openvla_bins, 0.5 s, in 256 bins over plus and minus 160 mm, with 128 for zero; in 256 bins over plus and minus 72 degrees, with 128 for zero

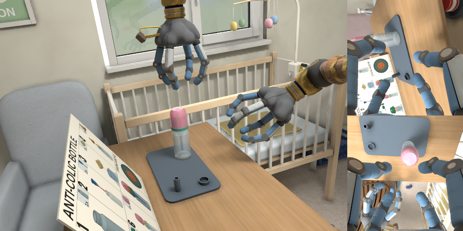R 26 -112 827, 12 92 37, 41 -39 82, 76, tips 0 -48 179, 48 0 179, 0 48 178, -48 0 178. L 218 40 864, -74 57 36, 56 23 79, 77, tips 0 35 179, 62 0 179, 0 -62 179, -35 0 179. Camera 497, -12 -92 -38

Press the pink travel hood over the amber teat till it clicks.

done
